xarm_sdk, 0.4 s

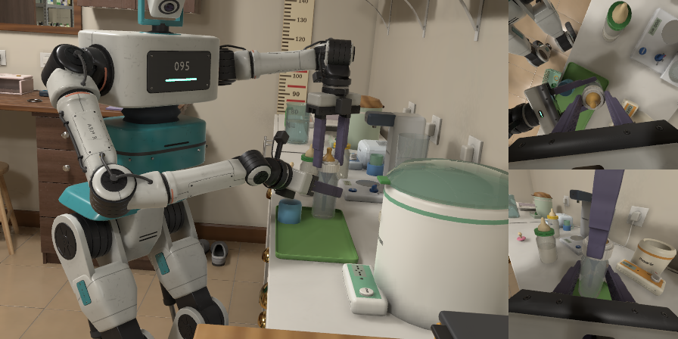R 447 219 76, 16 93 -32, 99 -17 0, 56. L 446 213 147, -1 0 -100, 31 95 0, 55. Base. Camera 1126 -909 453, -61 75 -25, 77 64 6
right.set_servo_cartesian([447.1, 219.0, 75.9, -179.8, -71.2, 80.0])
right.set_gripper_position(373)
left.set_servo_cartesian([446.4, 213.1, 147.1, 179.9, -0.4, 162.0])
left.set_gripper_position(366)
base.move(0.0, 0.0, 0.0)

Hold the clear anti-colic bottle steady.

right.set_servo_cartesian([447.0, 219.1, 75.1, -179.9, -71.1, 80.1])
right.set_gripper_position(321)
left.set_servo_cartesian([447.4, 213.1, 145.2, 180.0, -0.4, 142.5])
left.set_gripper_position(452)
